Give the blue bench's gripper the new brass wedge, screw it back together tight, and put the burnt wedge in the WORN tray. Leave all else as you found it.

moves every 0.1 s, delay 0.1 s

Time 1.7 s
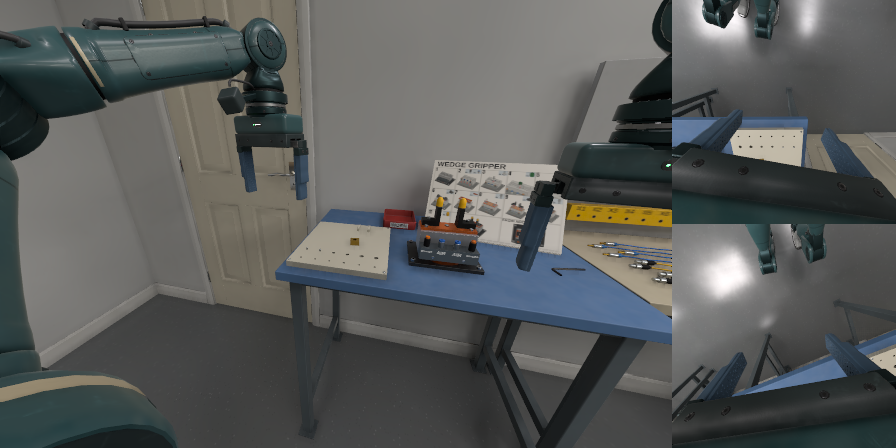C522 R566534297500600499412500547110e600491231 L472525351500600500412500547110e419492303 E528522

hold
R500497500 L500497500
R500491500e500491500 L500490500e500491500
R500482500e500482500 L500482500e500482500
R500476500e500478500 L500477500e501477500
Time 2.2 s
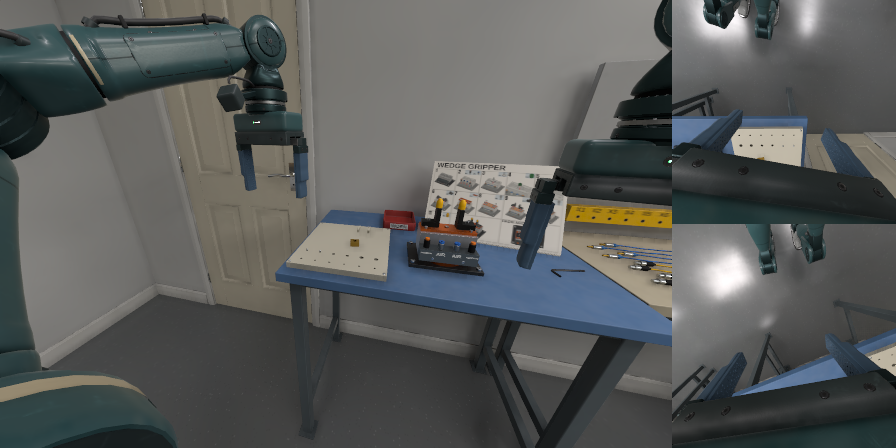C522 R566533297500600499412500547110e600491231 L472524351500600500412500547110e419492303 E528522

R500475500e499478500 L500476500e501478500
R500477500e499478500 L500476500e501478500
R500479500e500479500 L500478500e500479500
R500484500e501480500 L500484500e498480500
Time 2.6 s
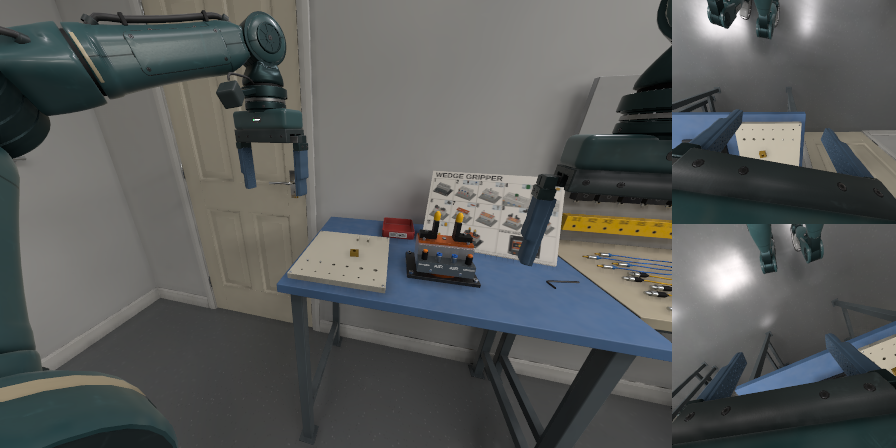C522 R566532297500600499412500547110e599490231 L472523351500600500412500547110e419491303 E528522

R500492500e502486500 L500492500e497487500
hold
hold
hold
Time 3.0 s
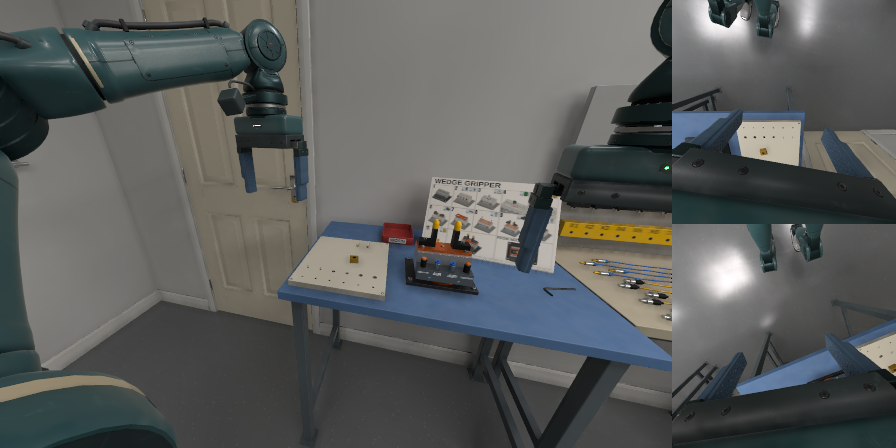C522 R566535297500600499412500547110e600491231 L472525351500600500412500547110e419492303 E528522

hold
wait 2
L498499500
L495498499501499500500
L491498499501498500500
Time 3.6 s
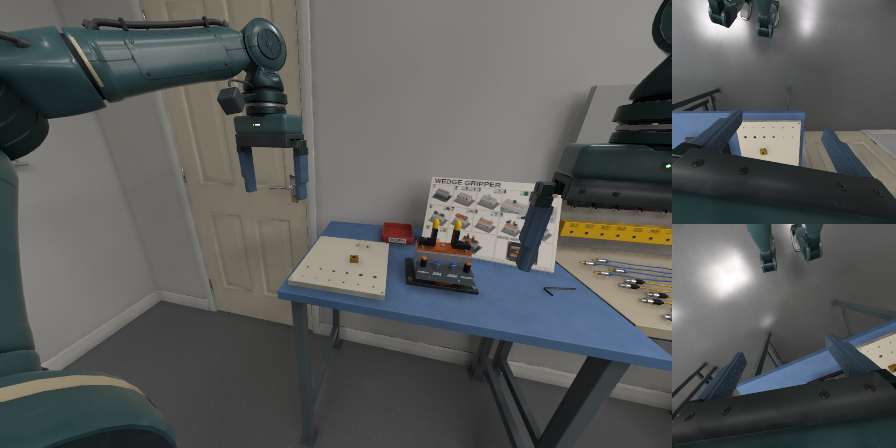C522 R566534297500600499412500547110e600491231 L471525351500600500412500547110e418492302 E528522

L488497499501497499500
L485497499501496499500e491500491
L482496498501496500500e490499489
L480496497501495499500e487500489
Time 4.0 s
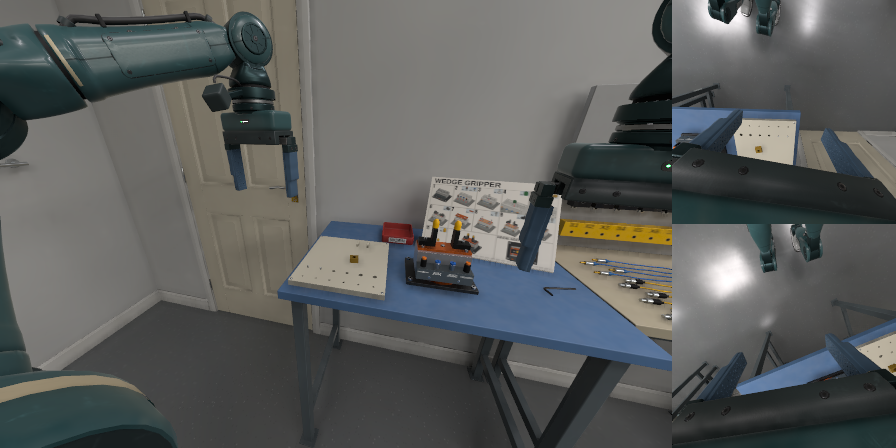C522 R566534297500600499412500547110e600491231 L465523351501600502410500543110e414492299 E528522

L477496496501495499500e484502488
L475497496501495498500e483504487
L474498495501494498500e482506486
L473499493501494498500e481507485
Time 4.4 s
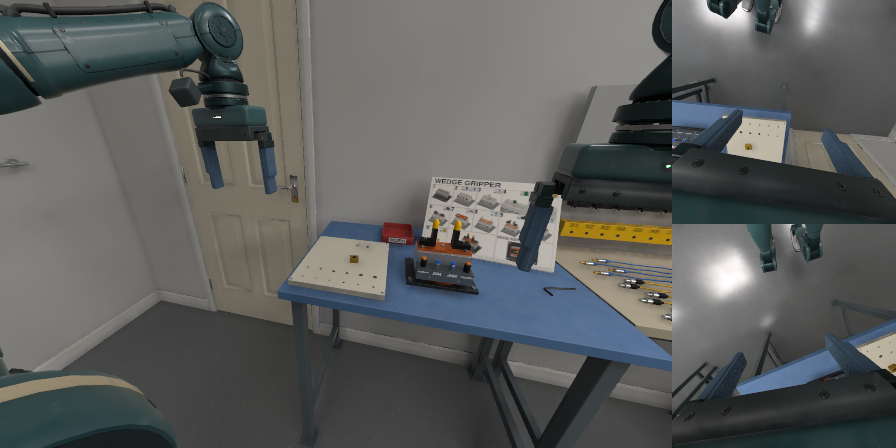C522 R566534297500600499412500547110e600491231 L455522349503600504407502536110e406494293 E528522

L472501492501494497500e480509484
L471503492500494497500e479511484
L472505491500494496500e479513485
L473507490499494496500e479516485
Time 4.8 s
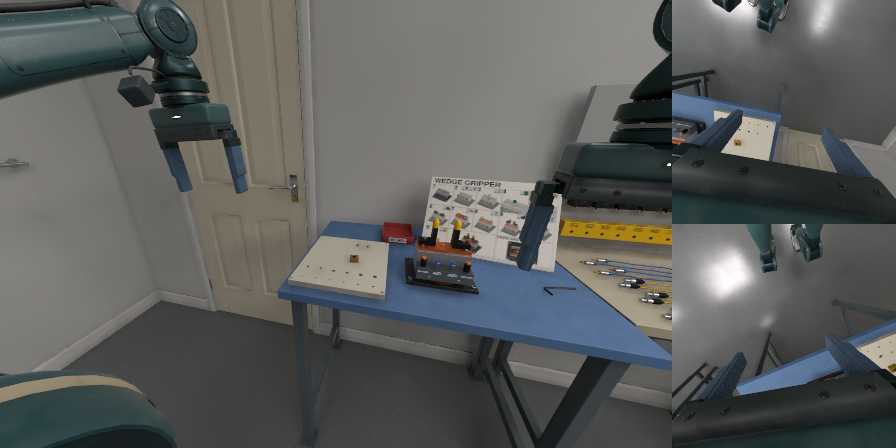C522 R566534297500600499412500547110e600491231 L443523346507600505404506527110e397499286 E528522

L475510490499495495500e479518486
L477512490499496495500e480520488
L479514490498497495500e481523489
L483517491498498494500e483524491
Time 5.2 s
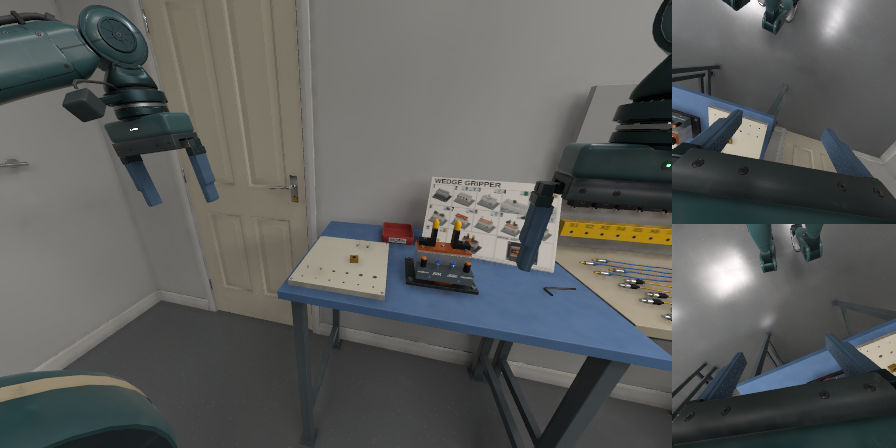C522 R566534297500600499412500547110e600491231 L432527341515599505403514520110e388508281 E528522

L486518492499500494500e484526493
L490519494499502494500e486528497
L494520495499504494500
L497521497499505494500e490530503
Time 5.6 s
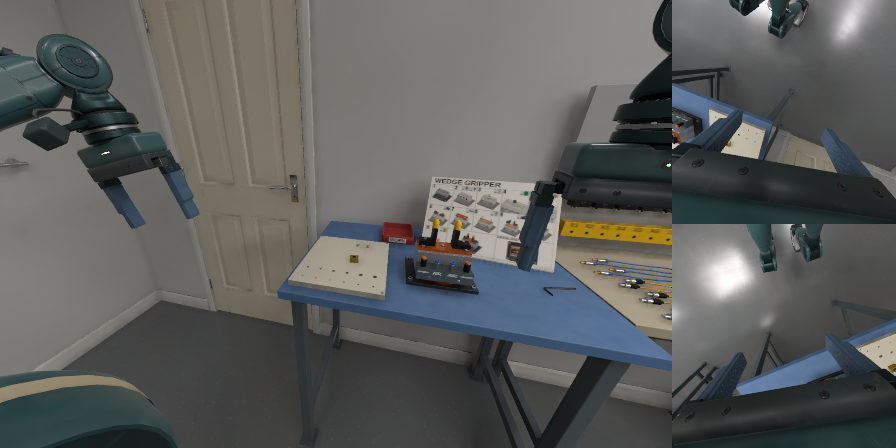C522 R566534297500600499412500547110e600491231 L427535338525597503405524520110e381520279 E528522

L501521499500507495500e493528506
L506520500500508495500e496526509
L510518501501509496500e498527512
L514516502502511497500e501524516
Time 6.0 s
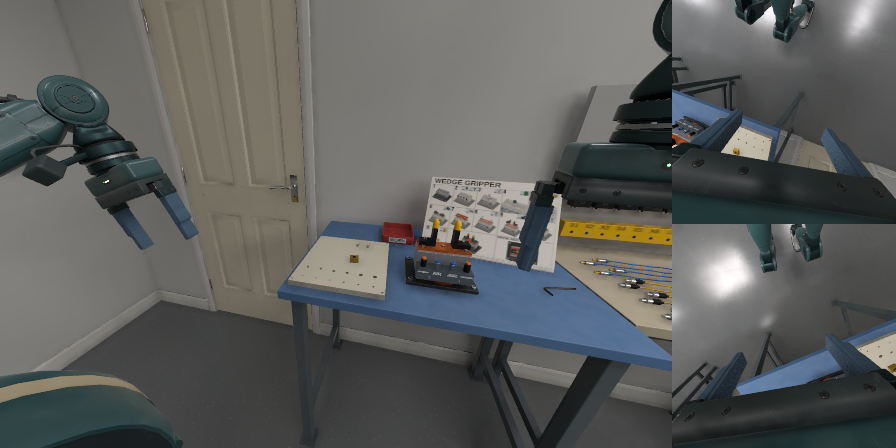C522 R566534297500600499412500547110e600491231 L428544338533594500410531530110e379533282 E528522

L517514503502513497500e503521517
L519512503503515498500e504518517
L520511503504517499500e506515520
L521510504505519499500e507511519
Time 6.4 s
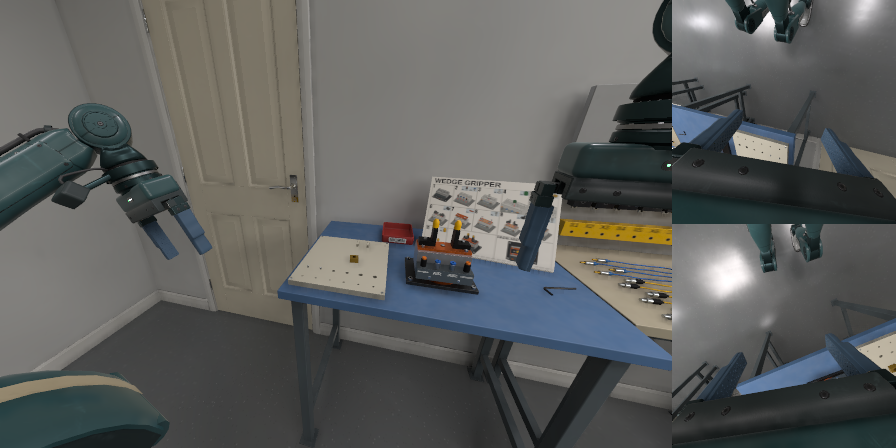C522 R566534297500600499412500547110e600491231 L436550339536593496420533550110e381541290 E528522

L521510505506521500500e507507518
L519509504507523501500e508505518
L518508504507524501500e509503517
L517507504507525502500e510501516
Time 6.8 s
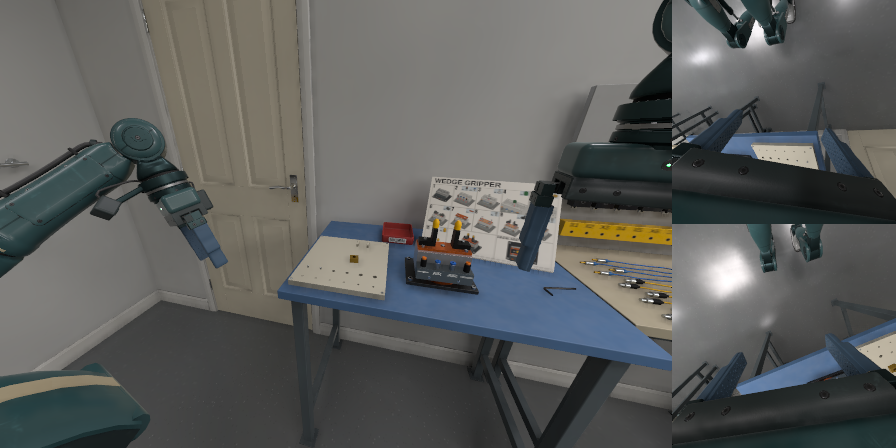C522 R566534297500600499412500547110e600491231 L445554340534594493441527576110e385543298 E528522

L516507504507525502500e511500516
Re501500500 L514506504507525503500e508494512
L512504504507524503500e508491510
Re500501500 L512502504508526504500e509487510
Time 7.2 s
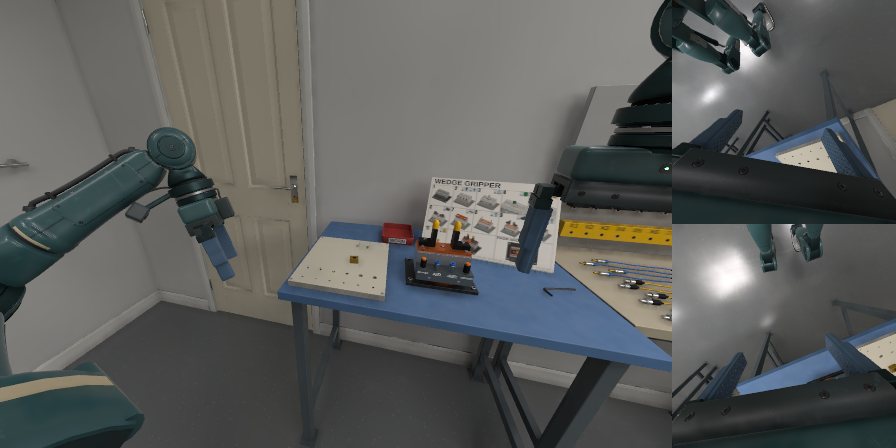C522 R566535297500600499412500547110e600491231 L451558342528596491470517594110e388542303 E528522

L510503503507523505500e508488508
L507502503506520505500e507489507
L505501503505519505500e507487506
L503500503504517505500e505488504
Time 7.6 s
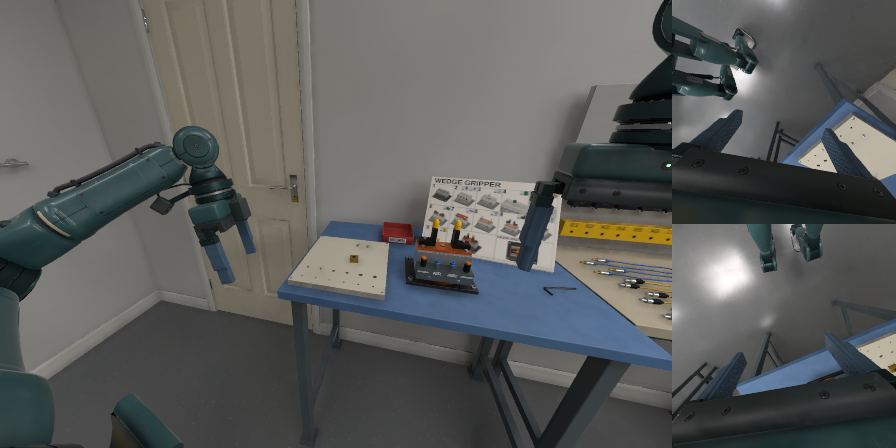C522 R566534297500600499412500547110e600491231 L455558344518598493504506600110e392536307 E528522

L502499502504516505500
L501499502504515505500e504489502
L500499503504513505500
L499498503504511504500e502489499
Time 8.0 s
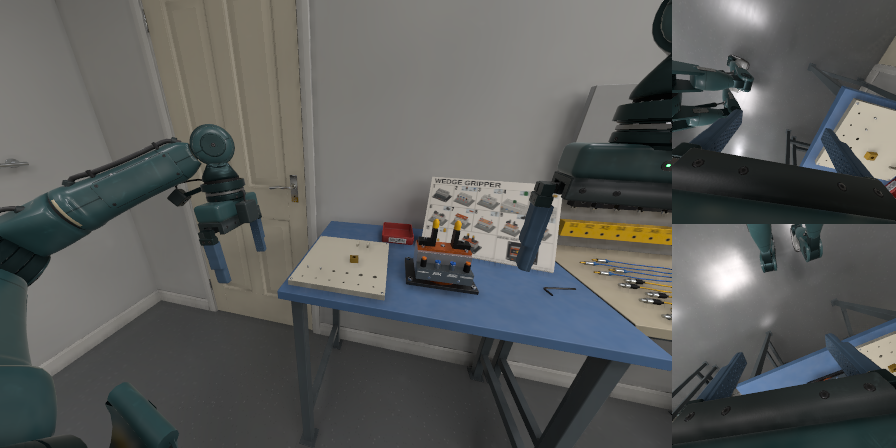C522 R566534297500600499412500547110e600491231 L456558345509599496527502596110e394532308 E528522

L498499502502510504500
L498498501502508503500e502491499
L498499502502507503500
L498498502502506503500
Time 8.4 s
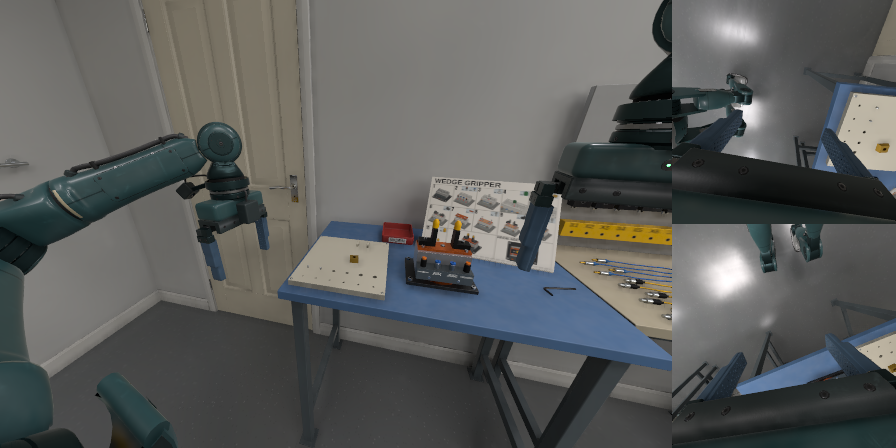C522 R566534297500600499412500547110e600491231 L455557346503600498541500591110e394528308 E528522

L498499501501505502500e501494499
L499499501501503502500
L500499500501502501500
hold
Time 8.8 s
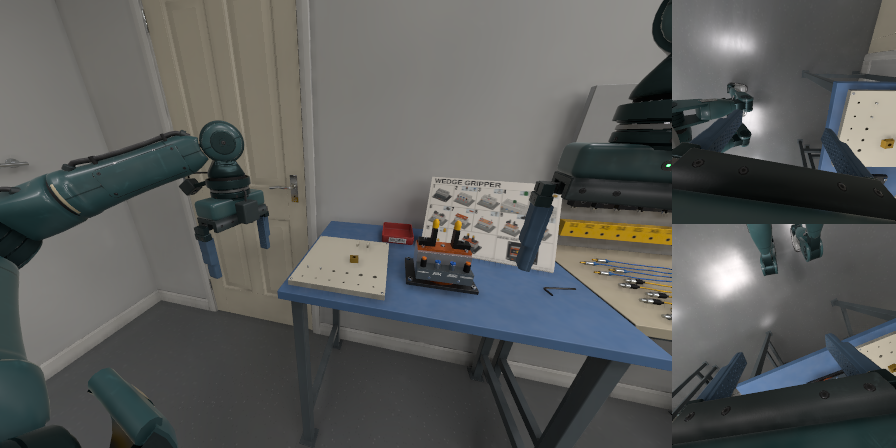C522 R566534297500600499412500547110e600491231 L454556346500600500546500589110e395527307 E528522

hold
hold
B505498502
B514495505
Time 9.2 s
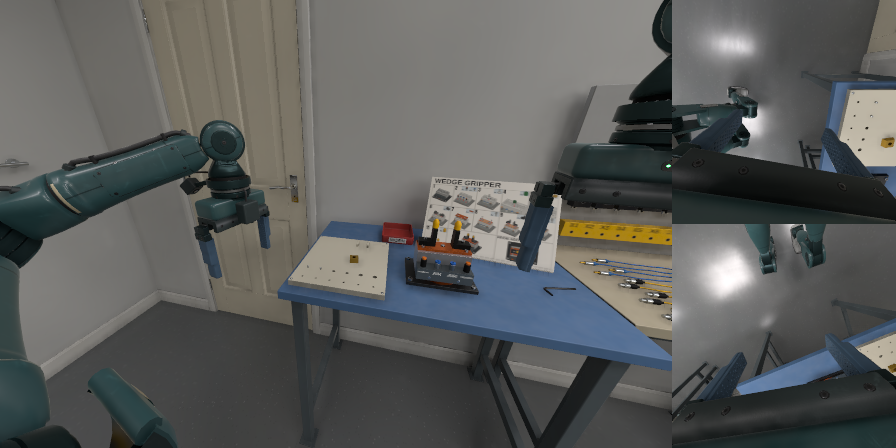C522 R566534297500600499412500547110e600491231 L454556346500600500547499588110e395527308 E528522

B523491508
L501501502 B531488510
B539486513
B546484516
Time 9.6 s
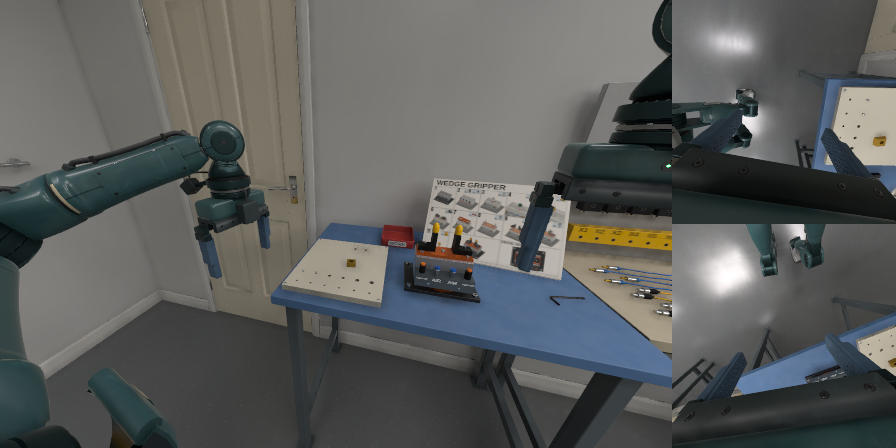C522 R566534297500600499412500547110e600491231 L454556346500600501547499588110e395527308 E528522

B552481518
B557479519
B561478521
B563477522
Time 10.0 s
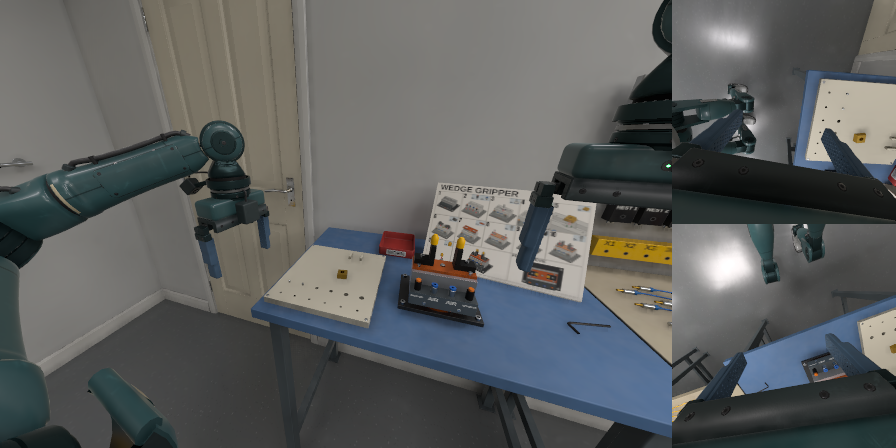C522 R566534297500600499412500547110e600491231 L454556346500600500547500588110e395527308 E528522

B565477522
B565477522
B563478522
B560478521
